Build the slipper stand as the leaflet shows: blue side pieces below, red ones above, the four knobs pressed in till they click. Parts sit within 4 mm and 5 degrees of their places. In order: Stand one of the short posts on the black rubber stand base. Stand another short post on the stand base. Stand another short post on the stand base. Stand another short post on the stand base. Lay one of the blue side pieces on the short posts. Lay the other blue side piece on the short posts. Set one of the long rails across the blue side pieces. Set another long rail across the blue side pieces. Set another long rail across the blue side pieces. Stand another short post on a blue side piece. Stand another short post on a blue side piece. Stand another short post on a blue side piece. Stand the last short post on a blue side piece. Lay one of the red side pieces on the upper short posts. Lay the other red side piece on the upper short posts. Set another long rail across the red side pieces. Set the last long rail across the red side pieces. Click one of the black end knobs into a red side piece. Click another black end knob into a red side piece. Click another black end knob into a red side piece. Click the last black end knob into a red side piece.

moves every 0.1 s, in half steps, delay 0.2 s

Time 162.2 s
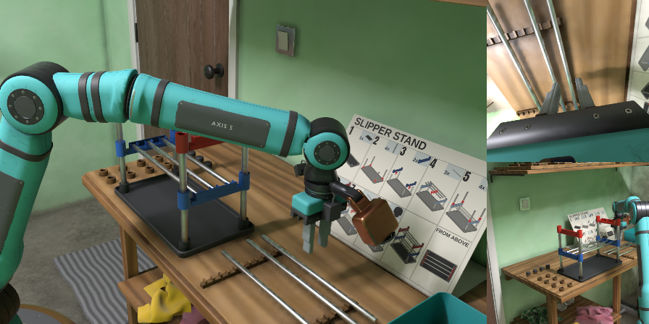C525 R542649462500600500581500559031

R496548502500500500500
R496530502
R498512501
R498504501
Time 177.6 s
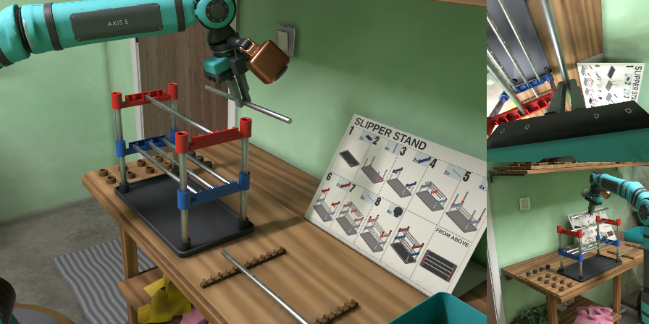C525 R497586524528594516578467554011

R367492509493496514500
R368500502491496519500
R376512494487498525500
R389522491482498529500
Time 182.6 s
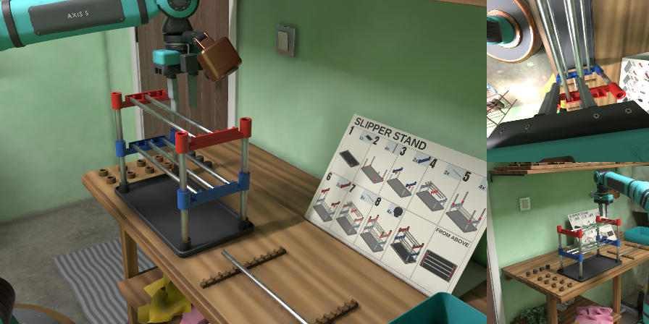C525 R474586503506600492580500560034

R580538401487500490500
R576544402488500492500
R573552406488500492500
R571560407488500492500
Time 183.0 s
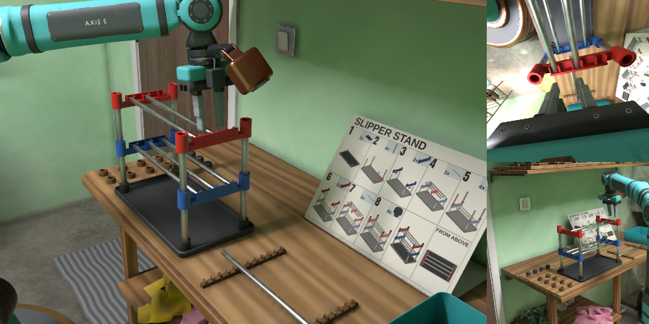C525 R490592484511598486580500560034

R567566408488502492500
R563572412490502491500
R560578416490500491500
R556586422491500493500
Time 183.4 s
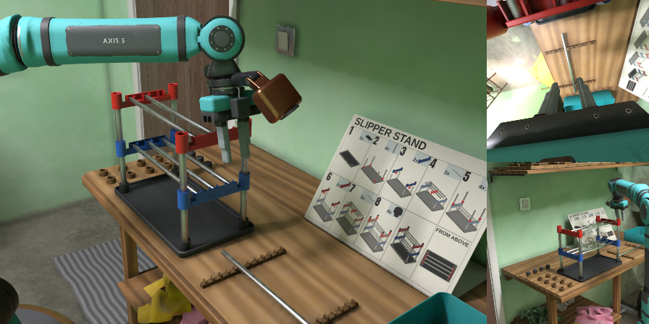C525 R503603467514597479580501559034

R551592426491500493500
R545600433493500494500
R537602443495500493500
R526600459
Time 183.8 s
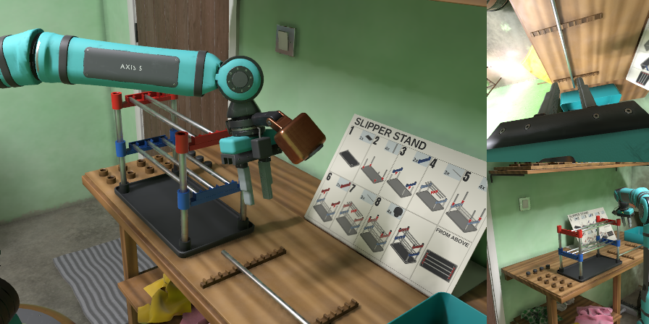C525 R514619453518595474581501559034

R515586474
R506562489
R500540496
hold
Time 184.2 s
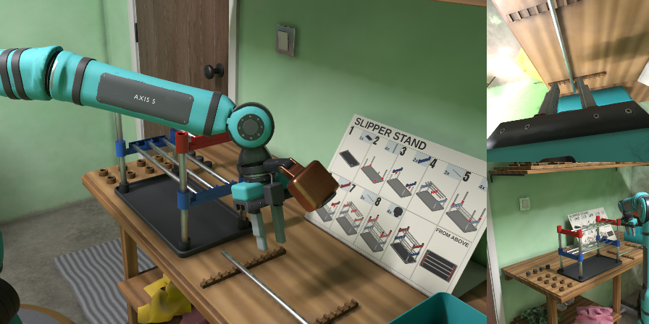C525 R519637445520594473581500559034

R498504501
R498498501
hold
hold
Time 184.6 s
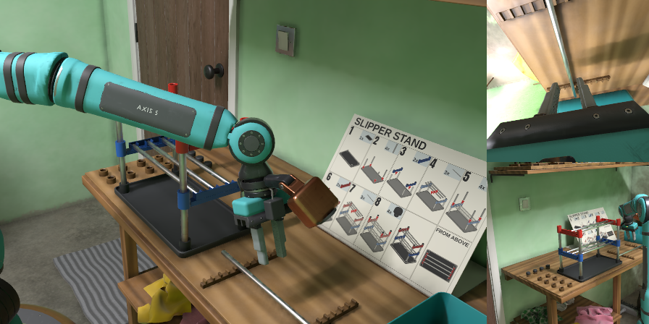C525 R519641445520594473581500559034

hold
hold
R497496503
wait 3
R498510501
R498528501
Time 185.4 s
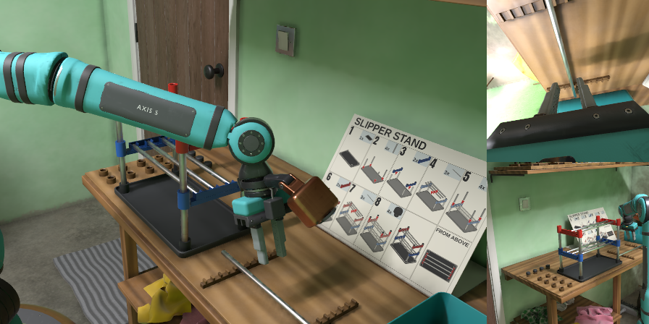C525 R519640445520594473581500559034

R498558501
R498578501
R498582501
R498570501
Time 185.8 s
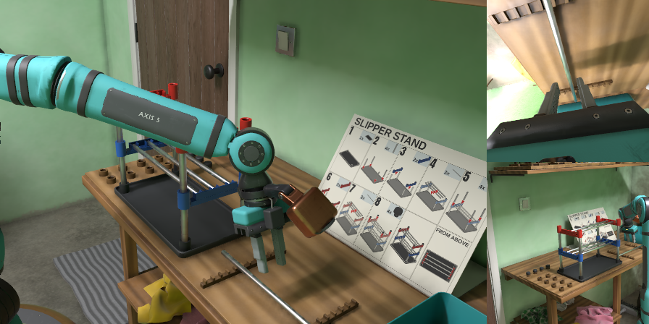C525 R519650445520594473581500559034

R496550502
R496532502
hold
hold
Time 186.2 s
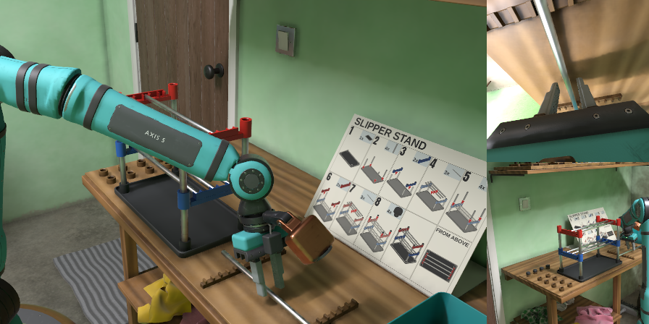C525 R519661445520594472581500559034

R498498501
R498498501500500500466
hold
hold
hold
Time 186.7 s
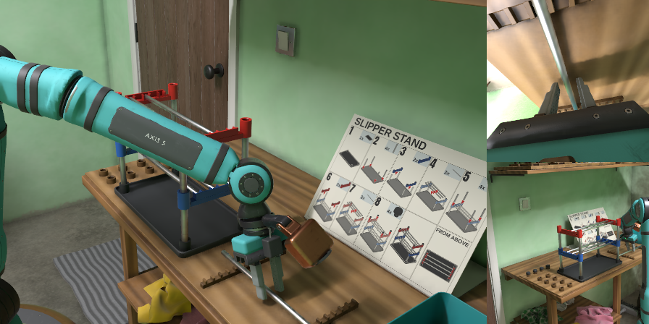C525 R519662445520594473581500559014

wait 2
R499482503
R496462502
R494430501
R487402499500496500500
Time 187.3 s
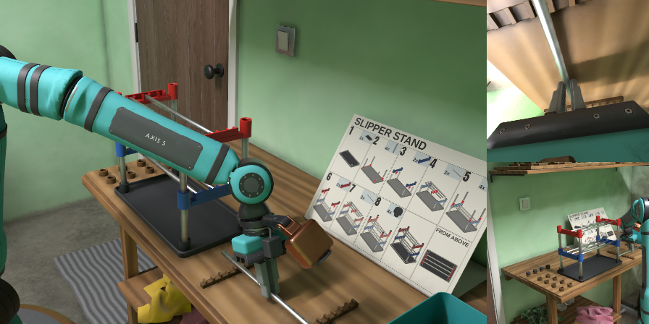C525 R519660445520594472581500559011

R475384498500492500500
R465376500502488499500
R453376503502484499500
R447378507502480499500
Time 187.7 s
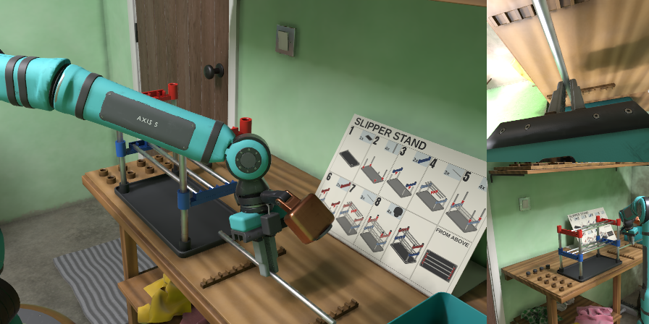C525 R516643445521594473579500562011

R440382512502478499500
R439384520502476499500
R434388528502476499500
R433392537502476499500
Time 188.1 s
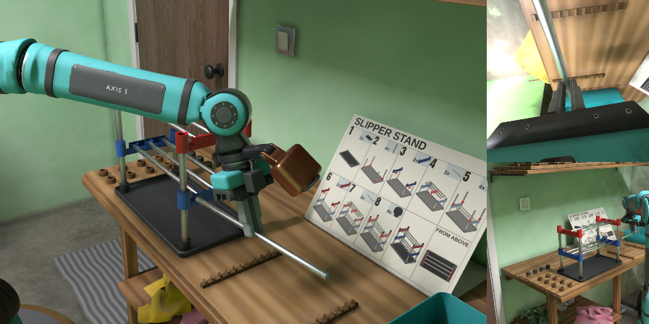C525 R506621446525594478570499571011

R430398549504478498500
R433406561504480498500
R434412574502484499500
R436422584503488501500
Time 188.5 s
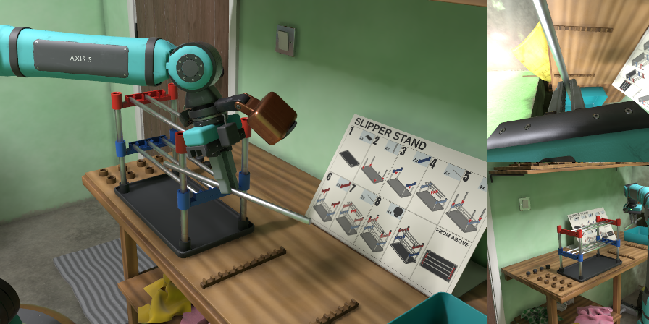C525 R494602453528594483559497581011

R440432595
R446440603502498499500
R453452614502504499500
R457460618502508499500
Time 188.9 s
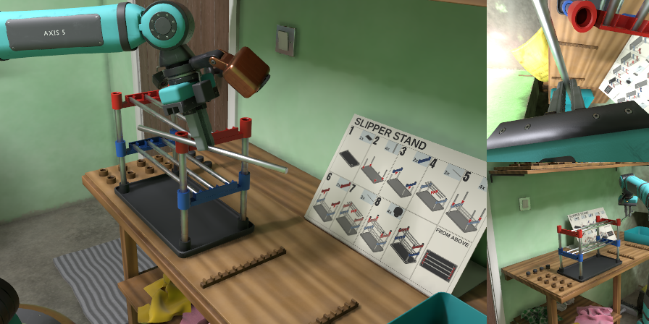C525 R483588469530594486553496585011

R465472622502514499500
R471480625500518500500
R476488628500522500500
R481496630500522500500
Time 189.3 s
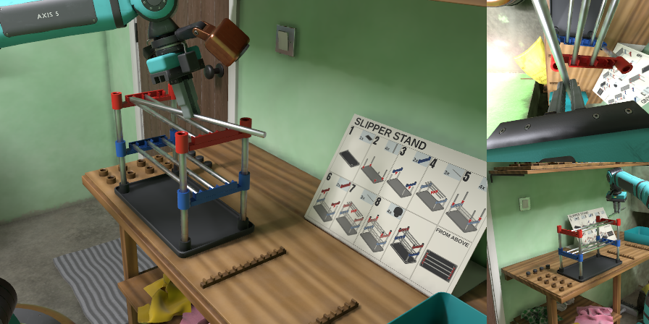C525 R476581490530594484558496581011

R485504628501524502500
R489510628499526503500
R492518625499526503500
R496528619499524503500
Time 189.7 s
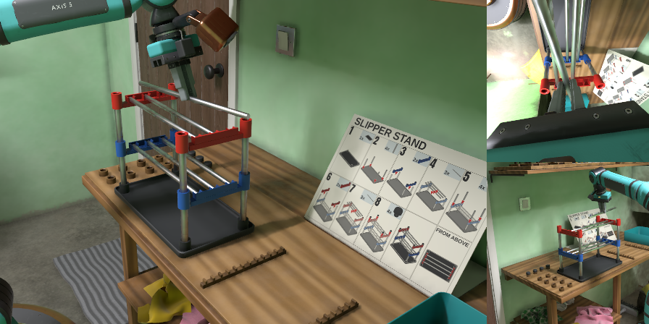C525 R472581514527594479569496572011

R498536598497520503500
R499542574497516503500
R499538544497510503500
R499530518
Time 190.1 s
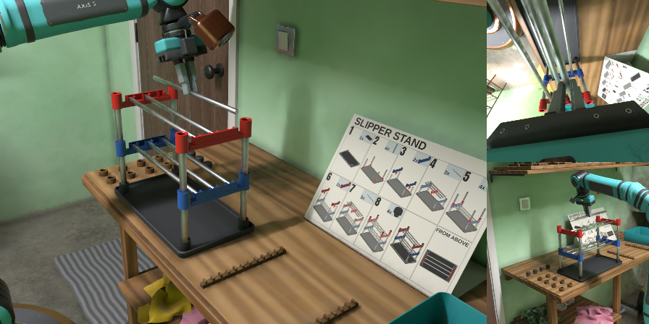C525 R472586534522594474579499562011

R499516503
hold
hold
hold
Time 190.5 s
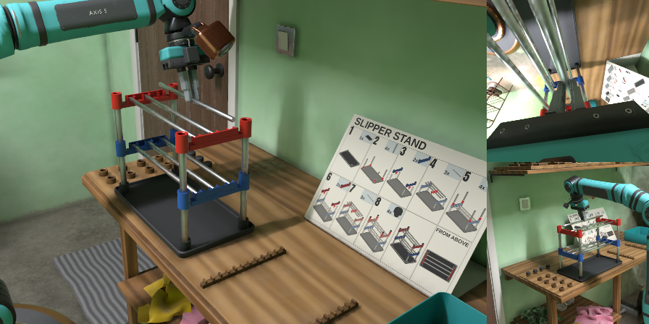C525 R472591538520594472581500559011

hold
hold
R498498496
hold
R498498496
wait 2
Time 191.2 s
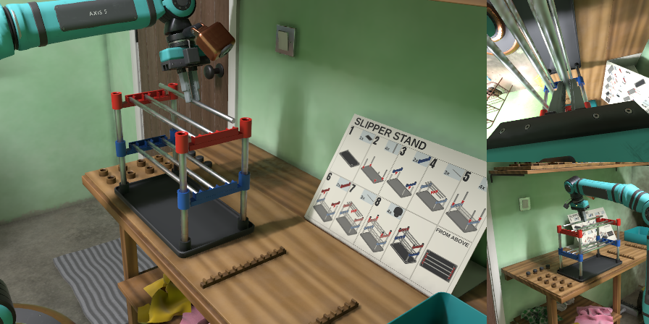C525 R472591538520594472581500559011

R499500498
R497504497
R497508497
R497510497
R497512497
R497512499
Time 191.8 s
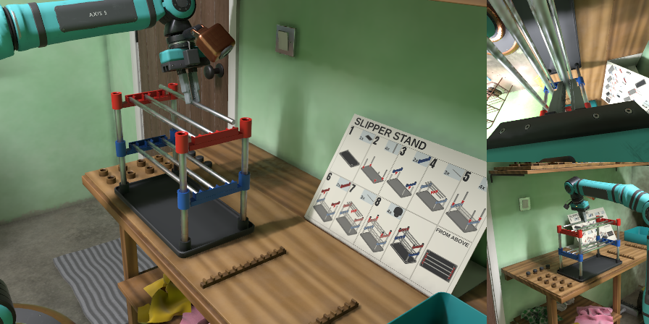C525 R472593537520594472581500559011

R497510499
R497510499
R499510498
R499512498
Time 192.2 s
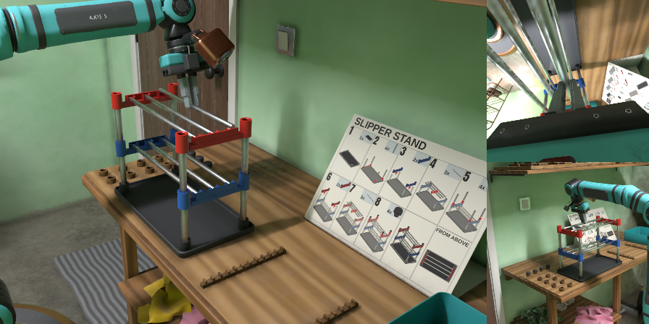C525 R472595537520594472581500559011

R497510499
hold
hold
R499498498
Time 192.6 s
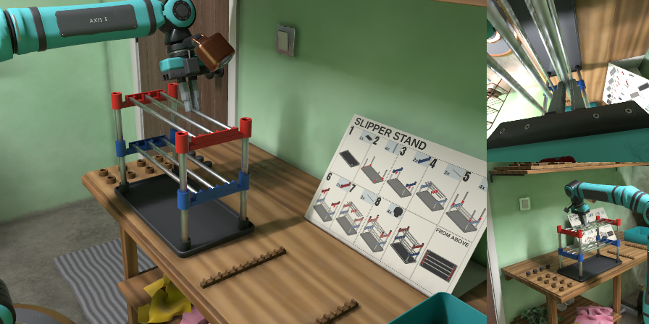C525 R472598537520594472581500559011

hold
hold
R497498499500500500523
hold
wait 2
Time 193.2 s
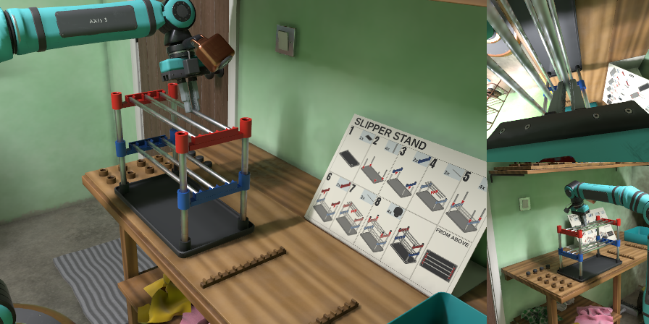C525 R472598537520594472581500559025

hold
R499486498
R499472498
R501458513500502500500
R503454532496502500515
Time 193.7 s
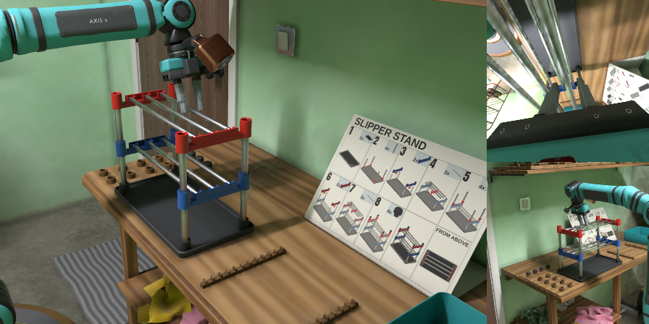C525 R472597537520594472581500559034

R508466564491504499500
R511484593487506499500
R513506612485508500500
R515522617485508500500
